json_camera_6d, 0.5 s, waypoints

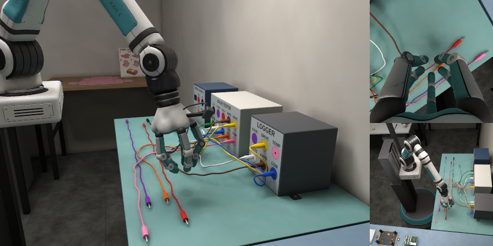R -6 100 716, 21 96 18, -97 23 -7, 32, tips 0 -24 146, 23 -7 147, 14 19 146, -14 19 146, -23 -7 147. Base. Camera 393, -1 -96 -29
{"arm": {"position": [-0.006, 0.100, 0.716], "rotation": [0.103, 0.158, -0.982, -0.972, 0.227, -0.066], "gripper": 0.032, "thumb": [0.000, -0.024, 0.146], "index": [0.023, -0.007, 0.147], "middle": [0.014, 0.019, 0.146], "ring": [-0.014, 0.019, 0.146], "little": [-0.023, -0.007, 0.147]}, "base": [0.000, 0.000, 0.000]}

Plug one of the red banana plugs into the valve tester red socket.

{"arm": {"position": [-0.015, 0.135, 0.662], "rotation": [-0.057, 0.197, -0.979, -0.998, 0.025, 0.063], "gripper": 0.032, "thumb": [0.000, -0.024, 0.146], "index": [0.023, -0.008, 0.147], "middle": [0.014, 0.020, 0.147], "ring": [-0.014, 0.019, 0.146], "little": [-0.023, -0.008, 0.146]}, "base": [0.000, 0.000, 0.000]}
